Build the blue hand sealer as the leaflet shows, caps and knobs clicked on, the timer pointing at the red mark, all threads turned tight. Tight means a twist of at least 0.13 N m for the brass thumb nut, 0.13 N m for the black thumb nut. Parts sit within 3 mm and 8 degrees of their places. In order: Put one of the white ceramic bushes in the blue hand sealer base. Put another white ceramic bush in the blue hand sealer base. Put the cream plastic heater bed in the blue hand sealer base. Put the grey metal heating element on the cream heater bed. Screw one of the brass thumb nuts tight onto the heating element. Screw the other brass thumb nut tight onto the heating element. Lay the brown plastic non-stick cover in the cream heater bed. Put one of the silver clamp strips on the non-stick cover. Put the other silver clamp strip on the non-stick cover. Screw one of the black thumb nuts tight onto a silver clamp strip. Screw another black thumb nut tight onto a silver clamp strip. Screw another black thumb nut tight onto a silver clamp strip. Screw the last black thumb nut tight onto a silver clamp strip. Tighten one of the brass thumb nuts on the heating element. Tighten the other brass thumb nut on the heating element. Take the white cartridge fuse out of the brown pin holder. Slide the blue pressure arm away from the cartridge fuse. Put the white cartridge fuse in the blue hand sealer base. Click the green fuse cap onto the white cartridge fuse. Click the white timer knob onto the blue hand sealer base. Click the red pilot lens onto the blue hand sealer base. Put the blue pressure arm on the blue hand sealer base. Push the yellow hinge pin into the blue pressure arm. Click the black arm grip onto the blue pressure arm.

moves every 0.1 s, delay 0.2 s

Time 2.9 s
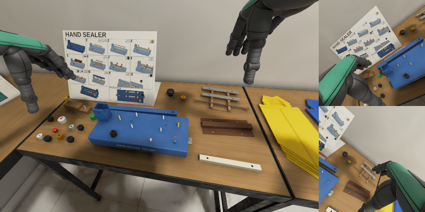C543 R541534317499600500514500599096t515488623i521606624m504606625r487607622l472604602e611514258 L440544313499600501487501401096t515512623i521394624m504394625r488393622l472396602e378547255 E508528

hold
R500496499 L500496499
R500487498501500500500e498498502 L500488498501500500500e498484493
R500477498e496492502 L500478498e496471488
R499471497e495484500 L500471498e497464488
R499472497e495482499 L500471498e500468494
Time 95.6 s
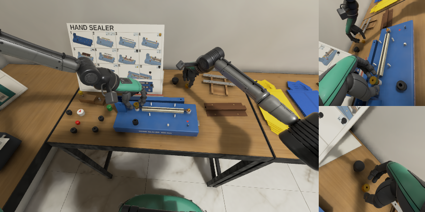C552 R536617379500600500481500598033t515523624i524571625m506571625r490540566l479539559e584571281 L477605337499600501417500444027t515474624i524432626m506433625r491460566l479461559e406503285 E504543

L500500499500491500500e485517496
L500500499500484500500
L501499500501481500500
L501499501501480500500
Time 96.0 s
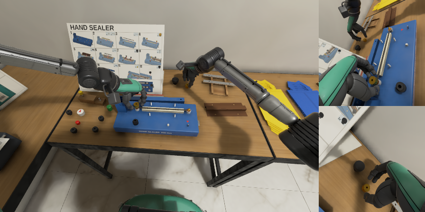C552 R536617378500600500481500598033t515523624i524571625m506571625r490540566l479539559e584571281 L477606336499600501424500435027t515474624i524432626m506433625r490460566l479461559e400510283 E504543

L500500500500473500500
L499499500500463500500t500498500i500503500e503511507
L500499500501457499500t500495500i500507500m500504501
L502499500501457500500t500495500
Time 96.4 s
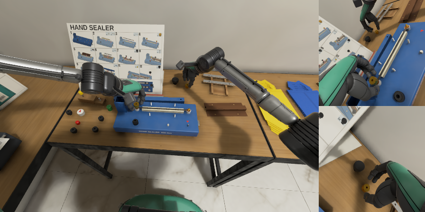C552 R537617379501600500481500598033t515523624i524571625m506571625r490540566l479539559e584571281 L477606337499600501455500411026t515474624i524433626m506433625r491460566l479461559e398516284 E504543

L501500500500483500500t500495500i500505499m500505500
L500500500500521501500t500499499m500501499
L499500500500544500500t500496499i500503499m500502499
L499501499500548500500t500491497i499505499m500504498r500500497l500500497
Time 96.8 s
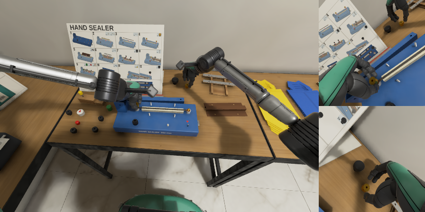C552 R536617378500600500481500598033t515523624i524571625m506571625r490540566l479539559e584571281 L477605337499600502475501403017t516470625i524440625m506437625r491460566l479461559e400517286 E504543

L500500499500542500500t500488497i499506498m500505498l501500497
L500499500500530500500t499490497r500500497
L500499501500520500500i499507498r500500497l501499498e520472503
L499499501500515500500l500500498e512488503
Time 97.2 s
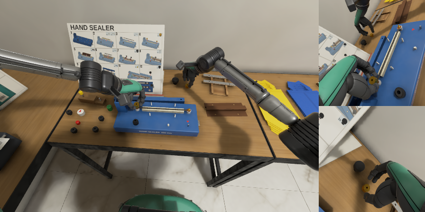C552 R536617379500600500481500598033t515523624i524571625m506571625r490540566l479539559e584571281 L477606336499600502426500433014t516468624i524440625m506438625r491460563l479461557e402507283 E504543

L500499501501514500500r500500497l500500498e495507500
L500499501500514499500r499500497l500500498
L500499501500515499500
L500499501500516500500t500489497i499505498r500499498l500499498
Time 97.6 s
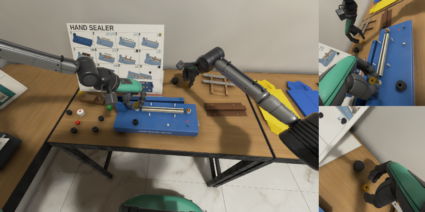C552 R536617379500600500481500598033t515523624i524571625m506571625r490540566l479539559e584571282 L477606337499600502414500449014t516469624i524441625m506439624r490460559l479460554e401509284 E504543

L501499500500523501500
L501499500500532500500
L500499500500540500500t499489497m500503499r499499499l500499499e506523511
L499499500500547500500e521507520
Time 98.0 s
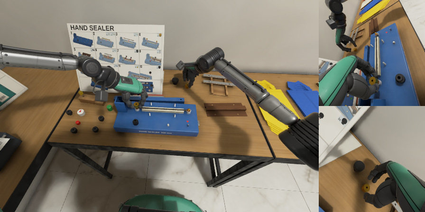C552 R536617379500600500481500598033t515523624i524571625m506571625r490540566l479539559e584571282 L477606337499600502402499479014t516469624i524441625m506439624r491459558l479459552e396522284 E504543

L500499501500552500500t499492498i499504499m500502499r500499499e532501526
L501499501500554500500t500498500i500502500m500501500r501500500l500501500e541499529
L501499500499550500500t500501500i500500499m500500499r501501501e543495525
L501499500499532500500t499502500i500499500m500499500
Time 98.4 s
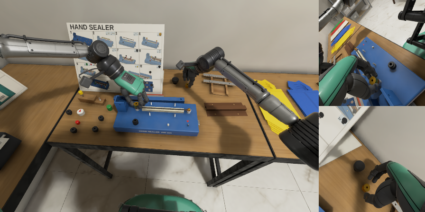C552 R537617378501600500481500598033t515523624i524571625m506571625r490540566l479539559e584571281 L477606336500600503417498555016t517470625i524440626m506439625r491459557l478459552e407523293 E504543

Lt499502500i500498500m500497500
Lt499501499i500498500m500497500
L499500499t500502499i500497499m500497500
Li500498500
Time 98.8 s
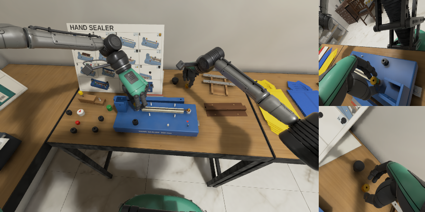C552 R536617379500600500481500598033t515523624i524571625m506571625r490540566l479539559e584571281 L477606337501600502429499570021t516473624i524438625m506436624r491460558l478460552e414523297 E504543

Lt500501500i500496500m500498500r500500502l501500502
L500500499t499500501m500498501r500501503l501501503
Lr499499504
Li499499500r499500504l500501505
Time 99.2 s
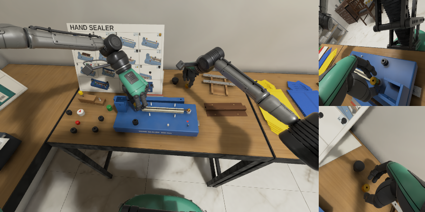C552 R536617379500600500481500598033t515523624i524571625m506571625r490540566l479539559e584571281 L477606336500600502429499570025t516474624i524434625m506434625r491460559l479460553e414523297 E504543

Lr500501503
Lr500500502l500500504
Lr500500502
L500500500500487500500
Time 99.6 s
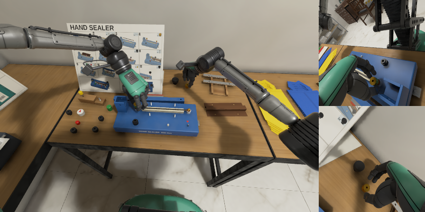C552 R536617379500600500481500598033t515523624i524571625m506571625r490540566l479539559e584571281 L477606336500600502429499570026t515474625i523433625m506433625r490460564l479461558e414523297 E504543

L500500500500466500500r500500502
L499499500500451500500
L499499499500446499500e470479476
L500499499501446499500
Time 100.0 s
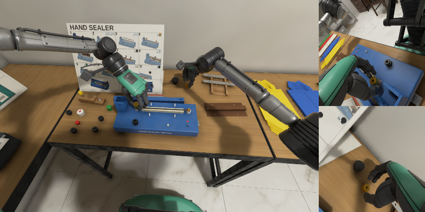C552 R536617378500600500481500598033t515523624i524571625m506571625r490540566l479539559e584571281 L477606337499600502407498536026t515474625i523433625m506433625r490460566l479461560e406521292 E504543

L501499500501447499500e495464483
L501499500500454499500
L500499500500465499500
L499499501500475500500e530464500
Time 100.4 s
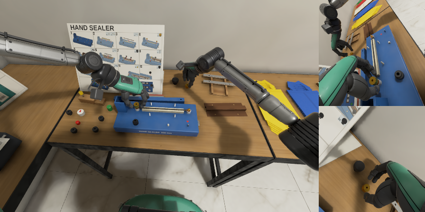C552 R536617379500600500481500598033t515523624i524571625m506571625r490540566l479539559e584571282 L477606337500600502406501465026t515474625i523433625m506433625r490460566l479461560e404507285 E504543

L499499501500485500500e519480500
hold
hold
hold
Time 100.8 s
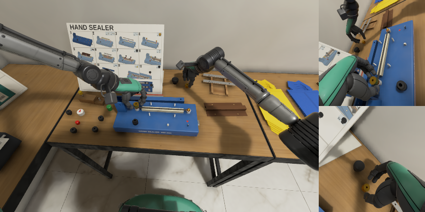C552 R536617378500600500481500598033t515523624i524571625m506571625r490540566l479539559e584571281 L477605337500600502417501444026t515474625i523433625m506433625r490460566l479461560e412497285 E504543

hold
hold
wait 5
Le497503500
L501499500e493505499
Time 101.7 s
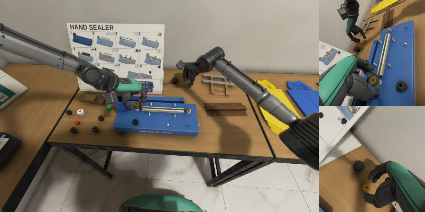C552 R536617378500600500481500598033t515523624i524571625m506571625r490540566l479539559e584571281 L477605337500600502417501444026t515474625i523433625m506433625r490460566l479461560e412497285 E504543

Le490508499
Le487513499
L500500499e482516497
L500500499500499500500e482518497
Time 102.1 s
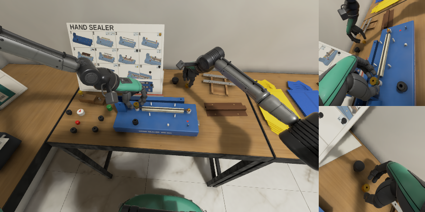C552 R536617379500600500481500598033t515523624i524571625m506571625r490540566l479539559e584571281 L477605337500600502417501444026t515474625i523433625m506433625r490460566l479461560e408500285 E504543

L500500499500494500500e491509498
L500500499500488500500e492509498
L501500499500485500500
L500499500500484500500e482524496
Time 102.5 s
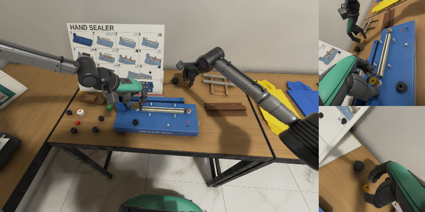C552 R537617378500600500481500598033t515523624i524571625m506571625r490540566l479539559e584571281 L477606337500600502421501439026t515474625i523433625m506433625r490460566l479461560e403505284 E504543

L499500501501485500500
L499500500500480500500
L501500500500469500500e502510506
L501499500501467500500
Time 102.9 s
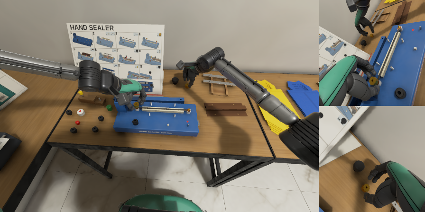C552 R537617379500600500481500598033t515523624i524571625m506571625r490540566l479539559e584571281 L477606337499600502436501423026t515474625i523433625m506433625r490460566l479461560e397514283 E504543

L502499500501480500500e502509506
Le495515500
L499500499500495500500t500495500i500502501m500504500
L499501499500480500500t500494500i500503501m500505500e513496510
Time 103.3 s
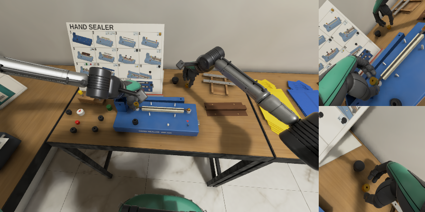C552 R536617378500600500481500598033t515523624i524571625m506571625r490540566l479539559e584571281 L477605337499600503467502406026t515474625i523433625m506433625r490460566l479461560e398518285 E504543

L500499500500476500500t500494500i500504500m500505500
L502499500500503500500t500498500i500504500m500502500
L500501500499534501500t500494498i500502499m500501499r500500499l500500499
L499500500499548500500t501491497i500503499m500504498r500500497l500500497e490483485
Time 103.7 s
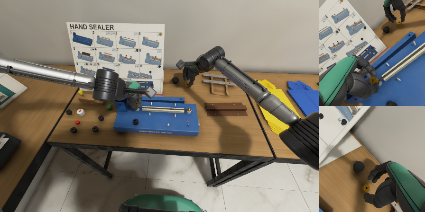C552 R536617379500600500481500598033t515523624i524571625m506571625r490540566l479539559e584571281 L477605337500600502487502401018t515470625i523437626m506437626r490460566l479461560e401517287 E504543

L499500499500547500500t500488496i499504498m500505497l501500497
L500499501501537499500t499490497m500505498r500500497e514471499
L500498501500525499500t498490497i499504499m500506498r500500497l501499498e516476502
L499498502500518500500r500500497l500500498e510487502
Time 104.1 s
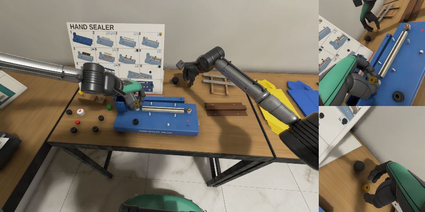C552 R537617378501600500481500598033t515523624i524571625m506571625r490540566l479539559e584571281 L477606336499600502432500427014t517467624i523439625m506437625r490460563l479461557e401508283 E504543

L500499502501516500500r500500497l500500498
L501499502501516500500r500500497l500500498e485521498
L501498501500516500500
L501499501500518500500t497489497i500503499r500499498l500499498
